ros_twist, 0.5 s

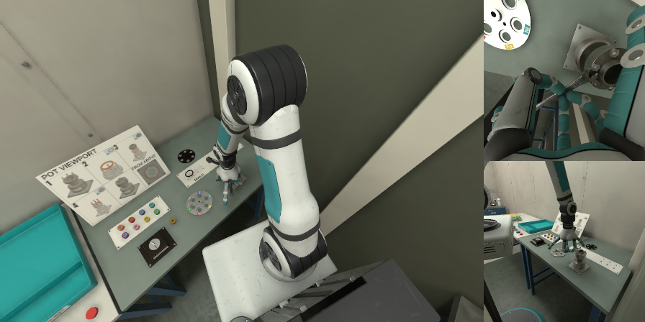R 448 22 116, 5 -5 -100, -26 -97 4, 8, tips 0 -13 131, 111 -36 130, 7 10 133, -8 9 132, -112 -37 129. Camera 10 157 885, 55 -24 -80, -40 -92 0

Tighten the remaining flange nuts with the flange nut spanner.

twist: {linear: {x: 0.018, y: 0.005, z: -0.002}, angular: {x: 0.00, y: 0.01, z: -0.08}}
gripper: {position: 0.000}
thumb: {thumb_x: 0.000, thumb_y: 0.000, thumb_z: 0.000}
index: {index_x: 0.000, index_y: 0.000, index_z: 0.000}
middle: {middle_x: 0.000, middle_y: 0.000, middle_z: 0.000}
ring: {ring_x: 0.000, ring_y: 0.000, ring_z: 0.000}
little: {little_x: 0.000, little_y: 0.000, little_z: 0.000}
